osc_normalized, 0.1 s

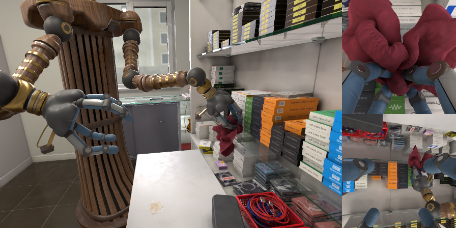R 729 -391 1114, 44 76 -47, -44 64 63, 109, tips 0 -65 179, 64 0 179, 0 64 179, -64 0 179. L 887 126 1018, 45 46 -76, -88 11 -45, 14, tips 0 17 178, 21 -1 178, 1 -17 180, -19 2 179. Camera 1159 -672 1273, -61 75 -24, 78 62 -4

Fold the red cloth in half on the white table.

[0.003, 0.002, -0.001, 0.000, 0.000, 0.000, -0.12, 0.000, 0.000, 0.000, 0.000, 0.000, 0.000, 0.000, 0.000, 0.000, 0.000, 0.000, 0.000, 0.059, -0.051, -0.004, 0.000, 0.000, 0.000, 0.99, 0.000, 0.000, 0.000, 0.000, 0.000, 0.000, 0.000, 0.000, 0.000, 0.000, 0.000, 0.000]
